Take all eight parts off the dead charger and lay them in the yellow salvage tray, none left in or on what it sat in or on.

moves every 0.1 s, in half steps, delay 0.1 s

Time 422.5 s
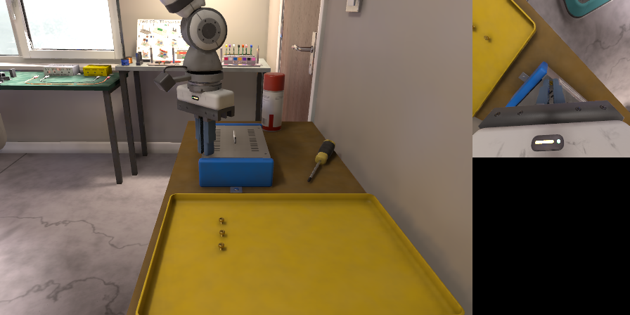C524 R485566403501600500412501548007e427437383

R498500500500386502500
R498500500500386502500
R498500500500386500500
R498500500500386500500
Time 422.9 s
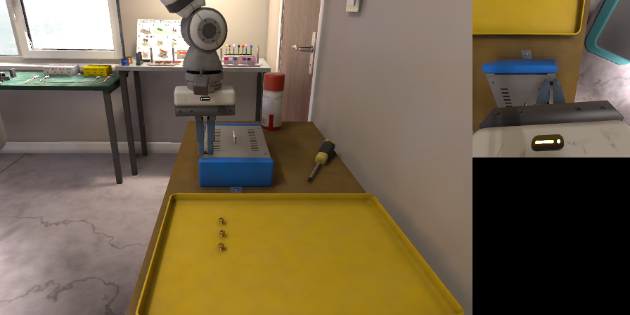C524 R485566403501600500405500467007e427437383

R498500500500386502500
R498500500500386502500
R498500500500386502500
R500500500500388502500
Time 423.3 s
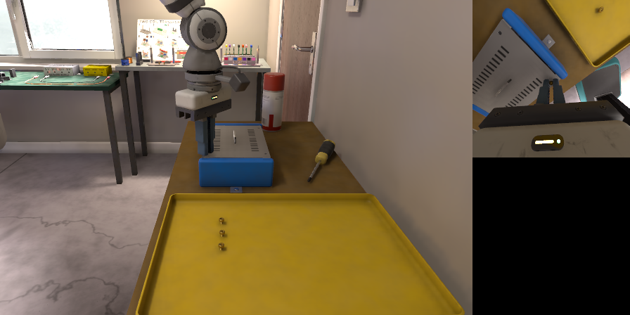C524 R485566403501600500451500413007e427437383

R500500500502402502500
R500500500502424502510
R500500500500456500507
R500500502500484500500
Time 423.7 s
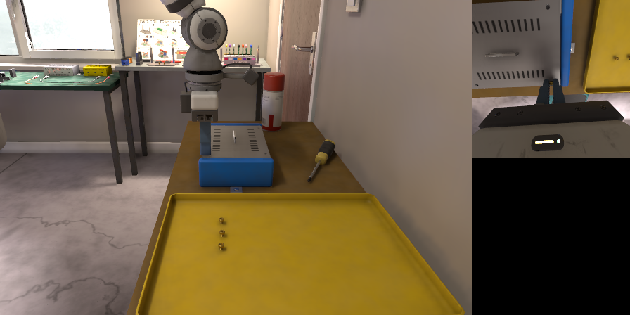C524 R485566403500600500515500401011e427437383

hold
R500500500500506500500
R498498498500528500500
R500498500500558500500
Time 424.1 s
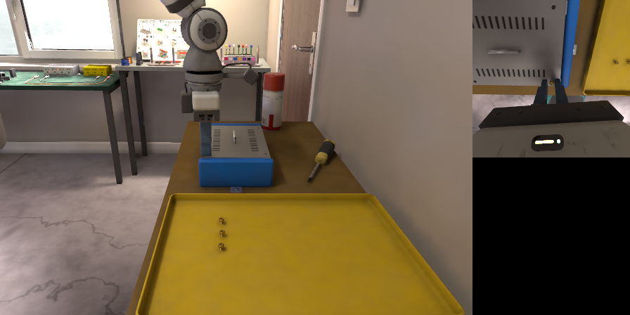C524 R485566403500600500512500401014e427437383

R500498500500586500500
R500498500500604500500
R500498500500612500500
R500500500500614500500
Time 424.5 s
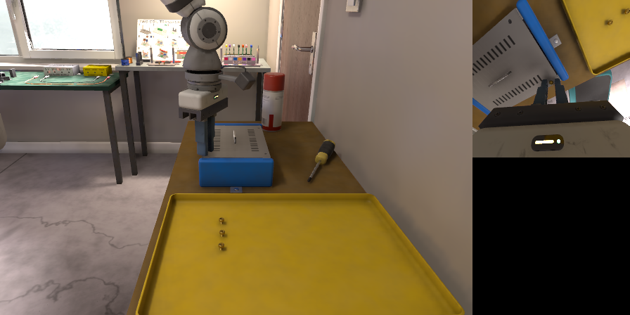C524 R485566403500600500441500419014e427437383

R500500500498614500500
R500500500498614500500
R500500500500614500500
R498500500500614500500
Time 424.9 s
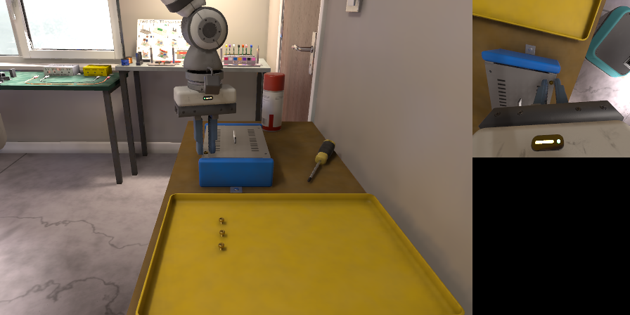C524 R485566403500600500402500478014e427437383

R500500500498614500500
R500500500498614500500
R500500500500614500500
R500500500500616500500
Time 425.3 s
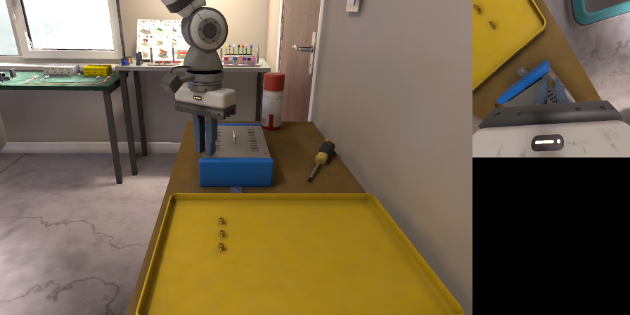C524 R485566403500600500418500557014e427437383

R500498500500616500500
R500500500498614500500
R498500500498614500500
R498500500500614500500
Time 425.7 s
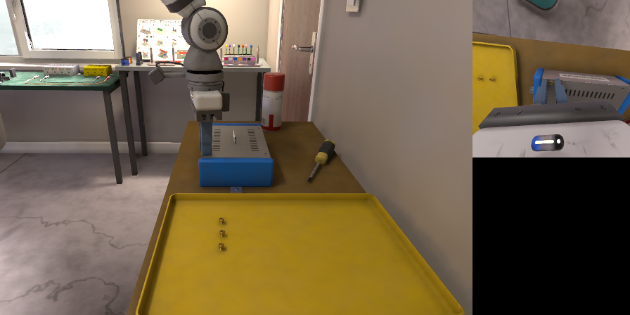C524 R485566403500600500488500599014e427437383

R500500500500614498500
R500500500500614498500
R500500500500614500500
R500498500500614500500
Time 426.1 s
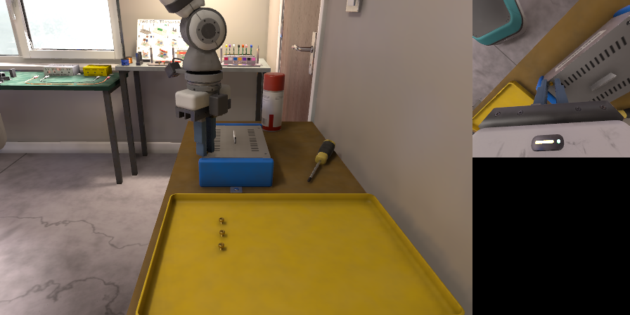C524 R485566403500600500572500569014e427437383

R500498500500614500500
R500500500500614500500
R500500500500614500500
R500500500498614500500
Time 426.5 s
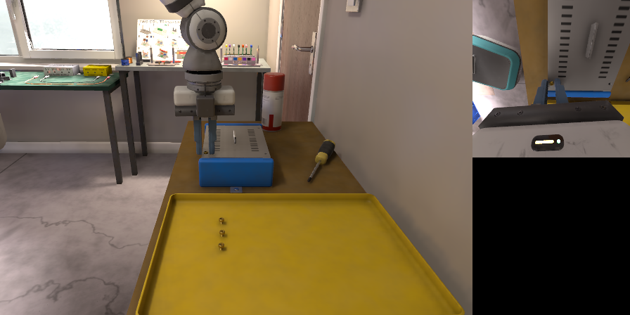C524 R485566403500600500600500504014e427437383

R500500500498614500500
R500500500500612500500
R500500500500598500500
R500500500500576500500
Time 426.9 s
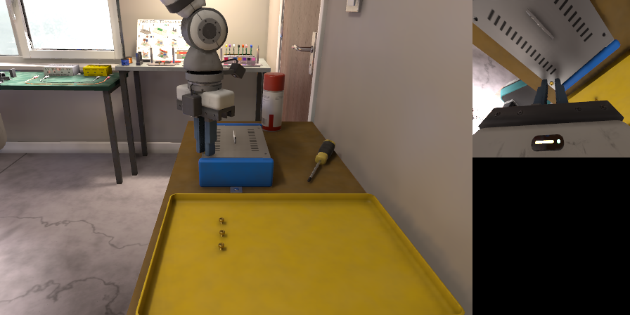C524 R485566403500600500571500430014e427437383

R500502500500544500500
hold
hold
R498500500498500500486
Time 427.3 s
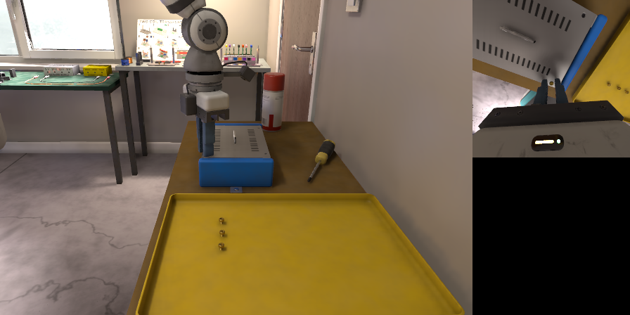C524 R485566403500600500550500413014e428437383

hold
hold
hold
hold
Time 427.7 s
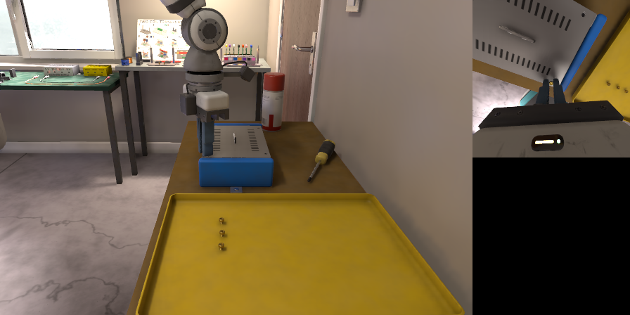C524 R485566403500600499550500413008e427437383

hold
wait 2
R500500502502476500500
R500500502502456500500
R500500502500466500500
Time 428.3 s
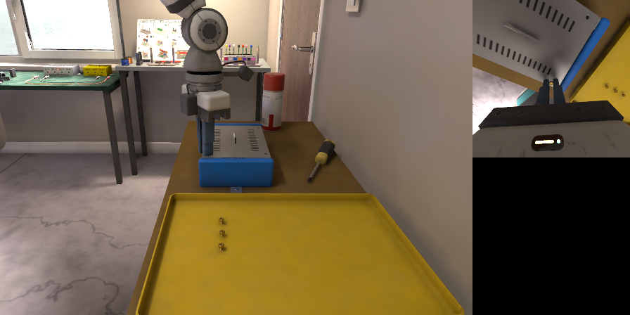C524 R485566403500600500562500422008e428437383

R500500502500486500500
hold
hold
R498500502502484500500
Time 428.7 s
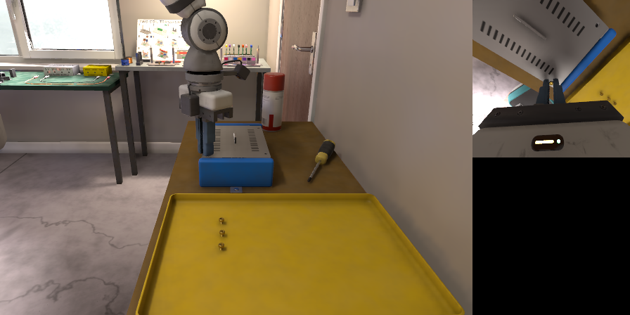C524 R485566403500600499567500426008e427437383

R498500502502462500500
R498500502502430500500
R498500502500402500500
R498500502500388500500
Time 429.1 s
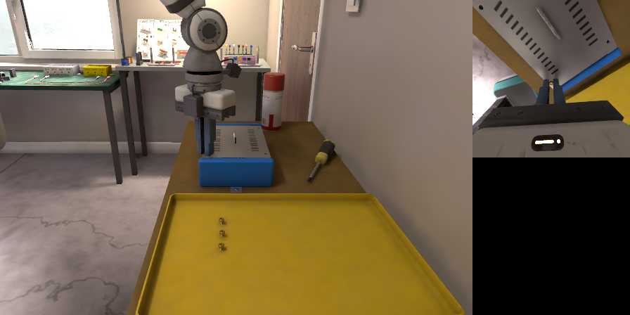C524 R485566403500600500593500464008e427437383

R498500502502386500500
R498500502502384502500
R498500502500384502500
R498500502500384502500
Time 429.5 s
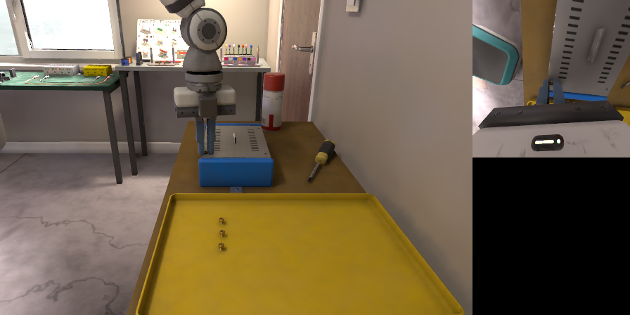C524 R485566403501600500590500545008e427437383

R498500502500386502500
R498500502500386502500
R498500502502384502500
R498500502502384502500
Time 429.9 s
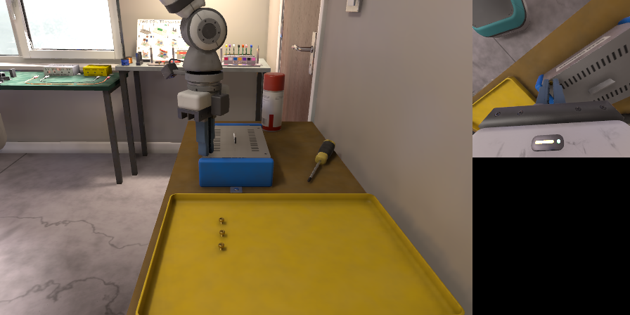C524 R485566403501600500528500596008e427437383

R498500502500384502500
R498500500500384502500
R498500500500386502500
R498500500500386502500
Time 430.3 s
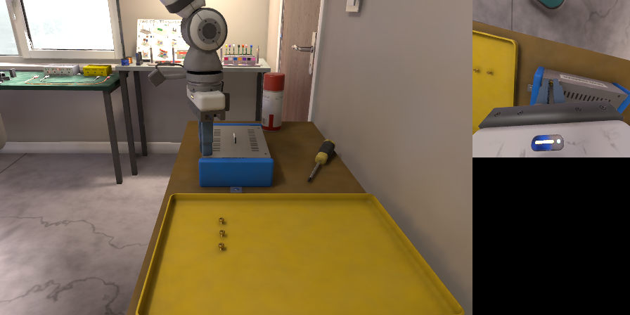C524 R485566403500600500456501590008e427437383

R498500500502386502500
R498500500502386502500
R498500500500386502500
R498500500500386500500
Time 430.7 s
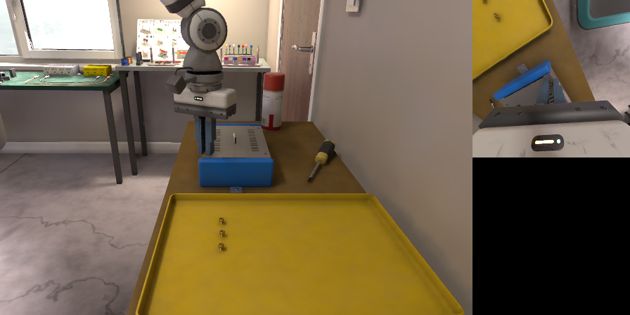C524 R485566403500600500402500519008e427437383

R498500500500386500500
R498500500500386502500
R498500500502384502500
R498500500502384502500
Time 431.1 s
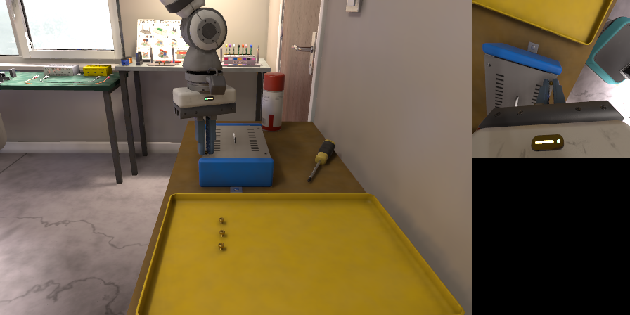C524 R485566403500600500420500440008e427437383

R498500500500386500500
R500500500500386500500
R500500500500390500500
R500500500500416502500
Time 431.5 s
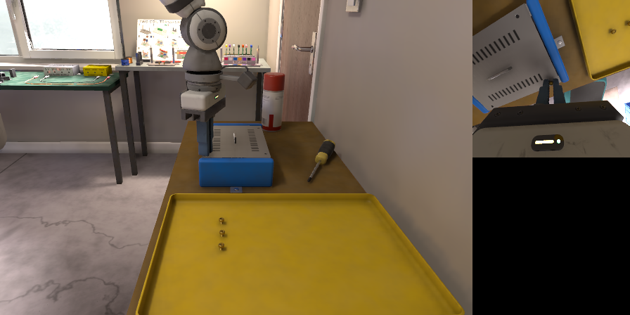C524 R485566403501600500490500401008e427437383

R500500500500444502510
R500500500502472500506
hold
R500500500500500500500
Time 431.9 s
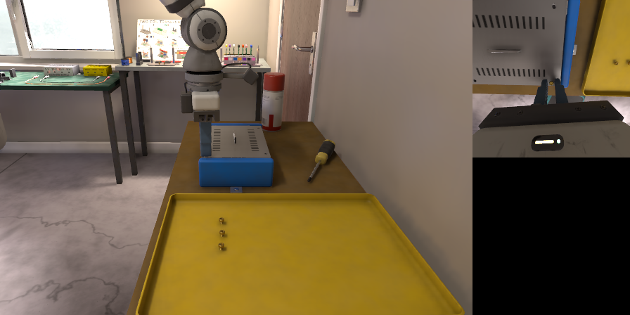C524 R485566403500600500516500401014e427437383

R500498502500506500500
R500498502500528500500
R500498500500558500500
R500498500500586500500
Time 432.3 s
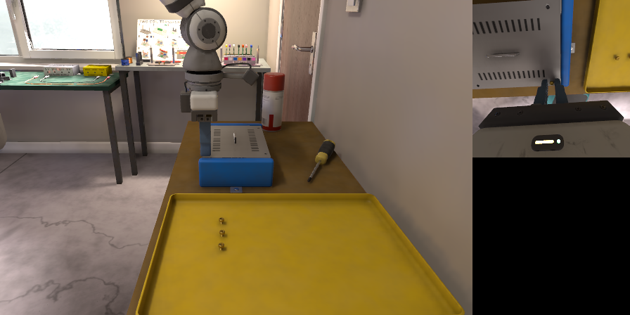C524 R485566403500600500502500400014e427437383

R500498500500604500500
R500498500498612500500
R500500500498614500500
R498500500500614500500
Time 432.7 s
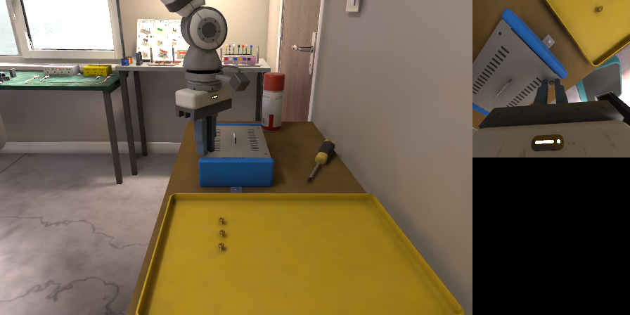C524 R485566403500600500426500433014e427437383

R498500498500614500500
R500500498500614500500
R500500500500614500500
R500500502500614500500
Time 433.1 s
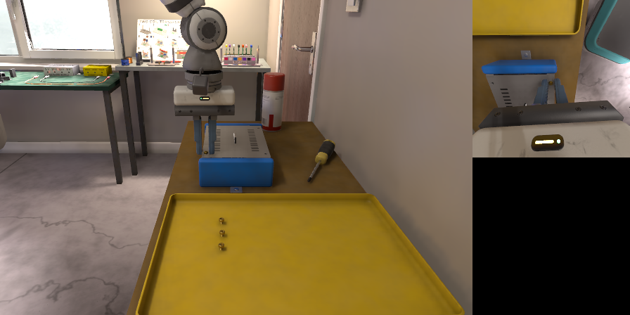C524 R485566403500600500400500509014e427437383

R500498500498614500500
R500500500498614500500
R500500500500614500500
R500500500500614500500
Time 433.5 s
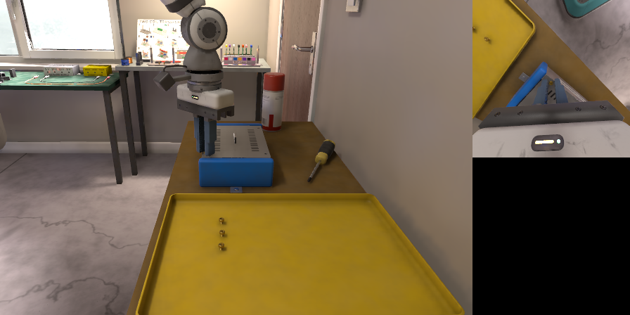C524 R485566403500600500440500580014e427437383

R500498500500616500500
R500500500500616500500
R500500500500614500500
R500500500498614500500
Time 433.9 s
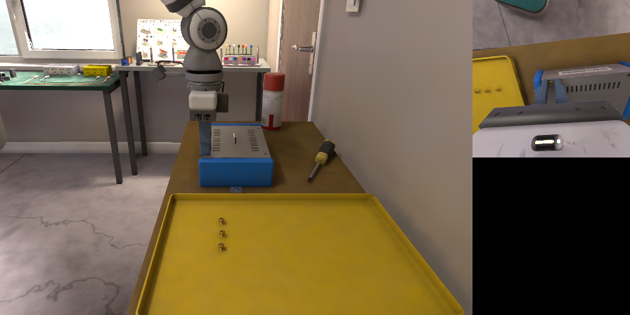C524 R485566403500600500509500600014e427437383

R500500500498614500500
R498500500500614500500
R498500500500614500500
R500498500500614500500
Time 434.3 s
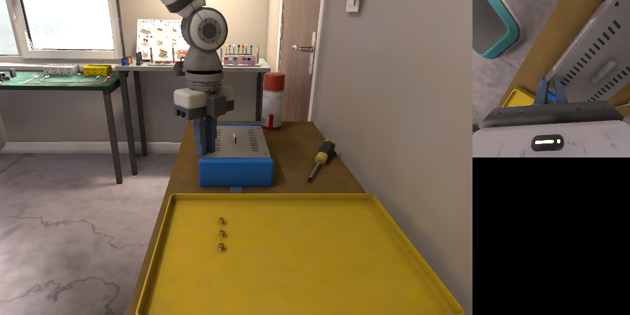C524 R485566403500600500579500561014e427437383

R500500500500614498500
R500500500498614498500
R500500500498614500500
R500498500500614500500
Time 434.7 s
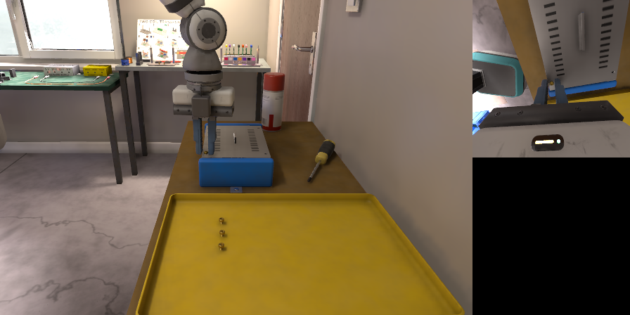C524 R485566403500600500596500473014e427437383

R500500498500612500500
R500500500500598500500
R500502502500576500500
R500500500500544500500
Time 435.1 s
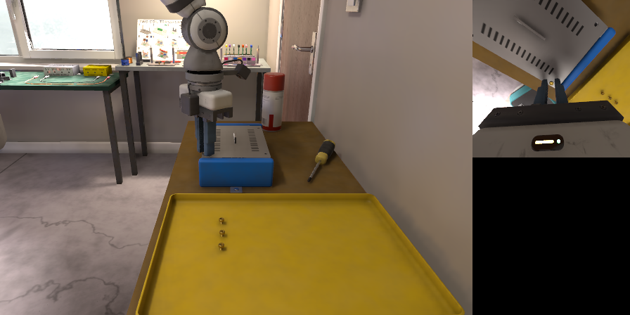C524 R485566403500600500556500417014e427437383

hold
hold
R498500500500500500487
hold
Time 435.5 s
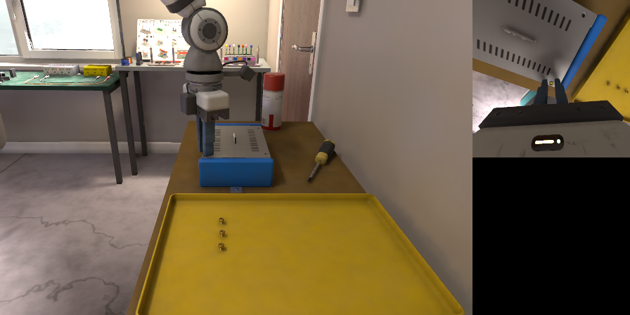C524 R485566403500600500550500413014e427437383

R500500500
hold
hold
hold
hold
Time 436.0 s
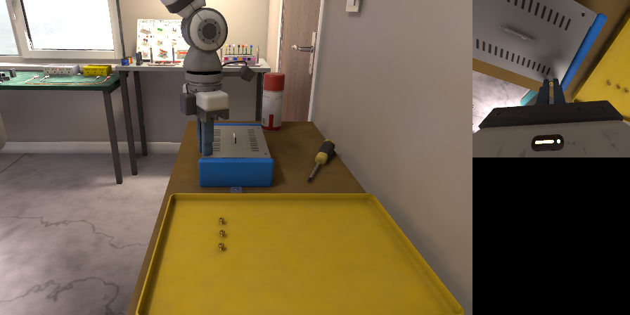C524 R485566403500600500550500413007e427437383

hold
R500500502500470498500
R500500502500438500500
R500500502500412500500
R500500502502396500500
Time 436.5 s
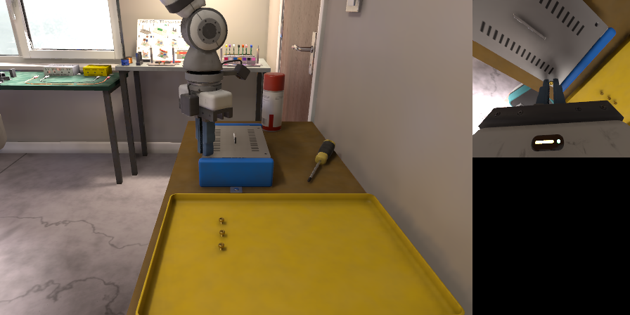C524 R485566403500600499578500438007e427437383

R500500502502386500500
R500500502502384500500
R498500502502384500500
R498500502500386502500
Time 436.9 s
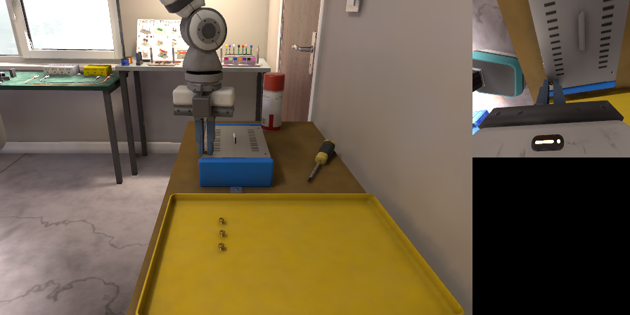C524 R485566403501600500599499515007e427437383

R498500502500386502500
R498500502500384502500
R498500502500384502500
R498500502500384502500
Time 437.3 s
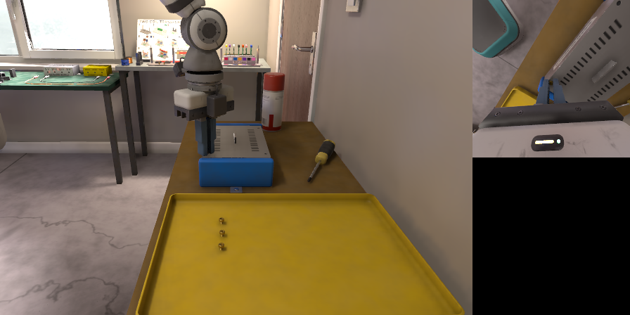C524 R485566403501600499556500583007e427437383

R496500502502386502500
R496500502502386502500
R496500502500384502500
R496500500500384502500
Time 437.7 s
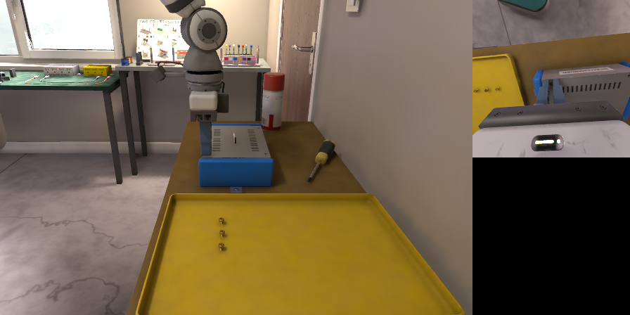C524 R485566403501600500487500599007e427437383

R496500500500384502500
R496500500500386502500
R498500500500386502500
R498500500500384500500
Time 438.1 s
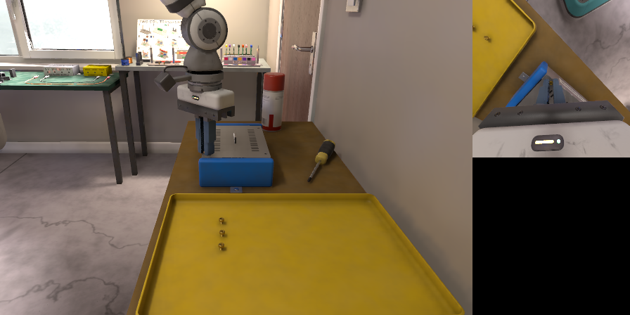C524 R485566403500600500412500548007e427437383

R498500500500384500500
R498500500500386500500
R498500500500386502500
R498500500500386502500
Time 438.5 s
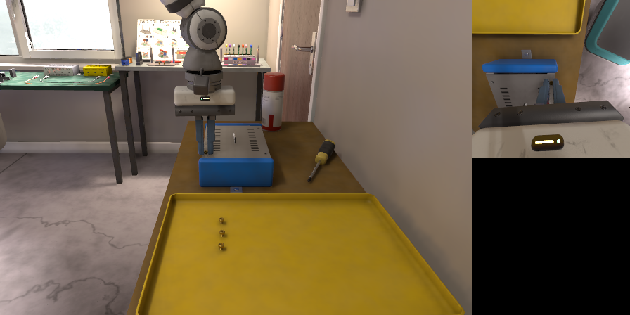C524 R485566403500600500406500467007e427437383

R500500500502386502500
R500500500502386502500
R500500500502386500500
R500500500500388500500
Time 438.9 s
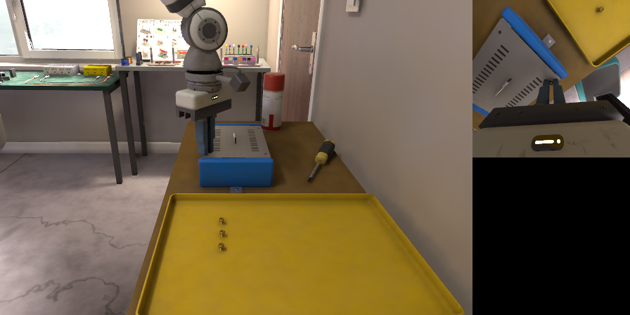C524 R485566403500600500461500408007e427437383

R500500500500404500500
R500500500502424500510
R500500500502456500506
R500500502500484500500
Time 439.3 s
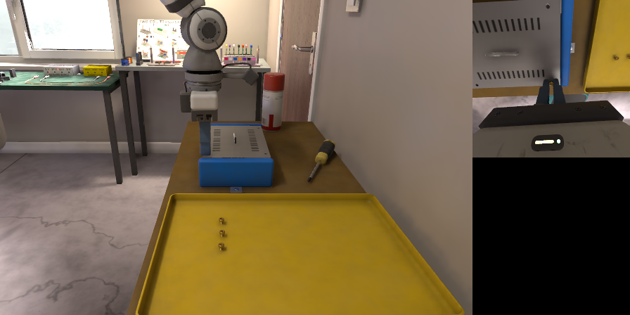C524 R485566403500600500513500401008e427437383

hold
R500500500500504500500
R500500498500528500500
R500500500500558500500
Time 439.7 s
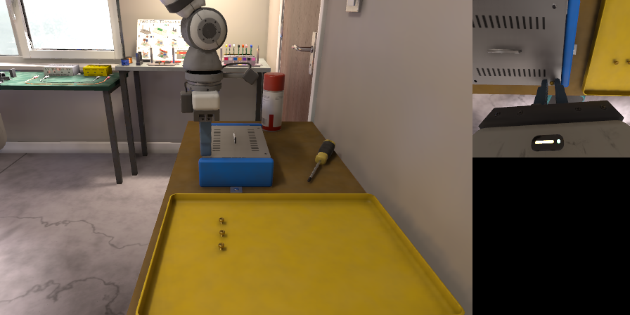C524 R485566403500600500508500400013e427437383

R500498500500586500500
R500498500500604500500
R500500500500614500500
R500500500500614500500
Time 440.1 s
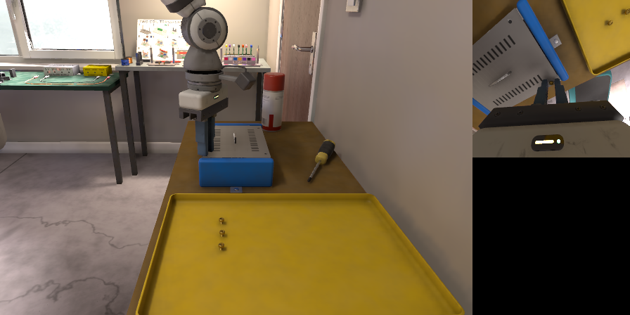C524 R485566403500600500441500419013e427437383

R500500500498614500500
R498500500498614500500
R498500500500614498500
R500500500500614498500
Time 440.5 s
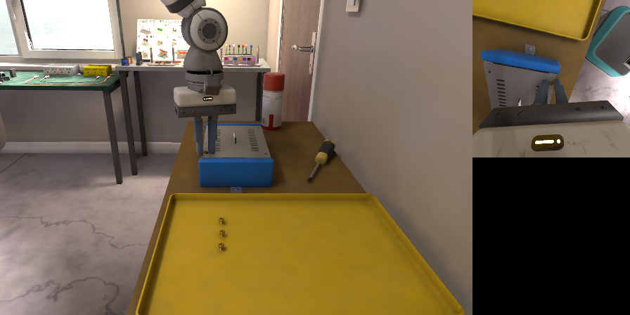C524 R485566403500600500402500478013e427437383

R500498500500614500500
R500500500500614500500
R500500500500614500500
R500498500500616500500
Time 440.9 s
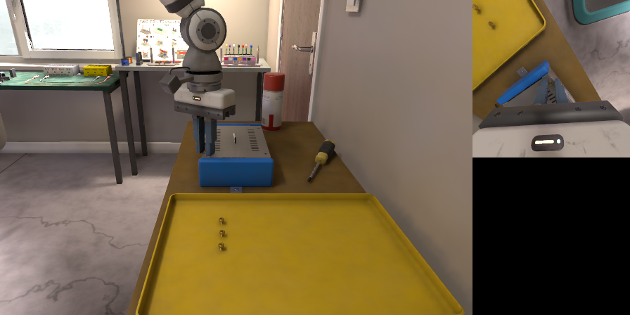C524 R485566403501600500424500565013e427437383

R500498500500616500500
R500500500498614500500
R500500500500614500500
R500500500500614500500
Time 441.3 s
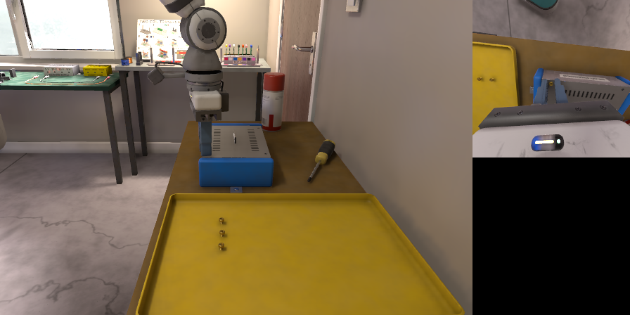C524 R485566403500600500498500600013e427437383

R500500500500614500500
R500500500500614500500
R500500500500614500500
R500498500500614500500
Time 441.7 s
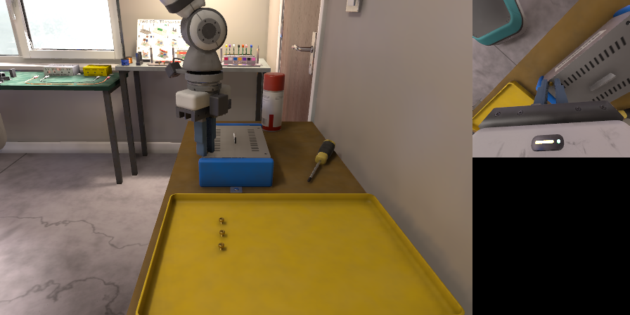C524 R485566403500600500572500569013e427437383

R500498500500614500500
R500500500500614500500
R500500500498614500500
R500500500498614500500
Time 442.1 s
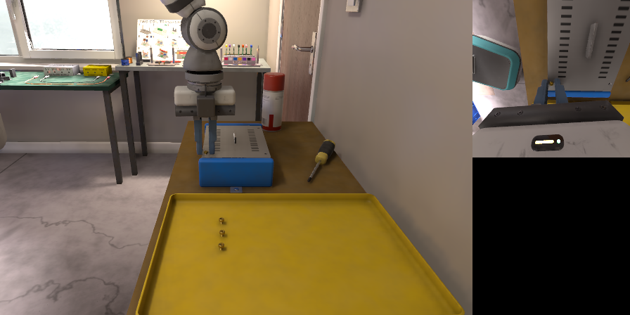C524 R485566403500600500600500504013e427437383

R498500500500614500500
R498500500500612500500
R500500500500598500500
R500500500498576498500
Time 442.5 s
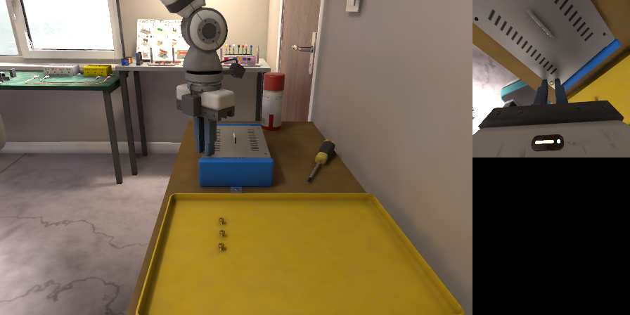C524 R485566403500600500566500425013e427437383

R500500498498544500500
R500498500500516500500
hold
R498500500500500500487
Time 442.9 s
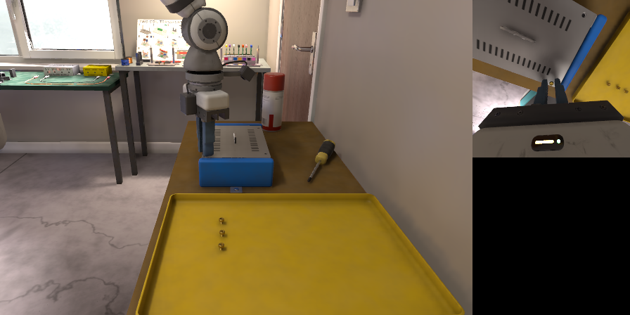C524 R485566403500600500550500413013e427437383

hold
R500500500
hold
hold
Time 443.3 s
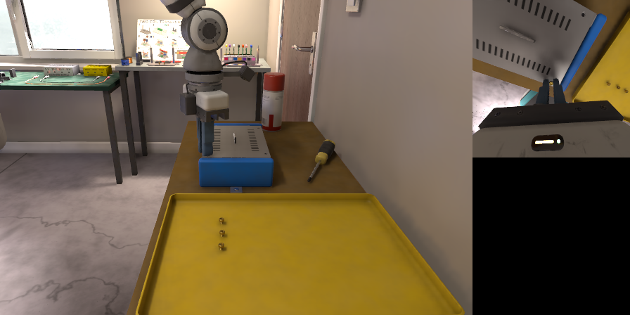C524 R485566403500600500550500413008e427437383

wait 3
R500500502500470500500
R500500502500440500500
R500498502502412500500
R500498502502394500500
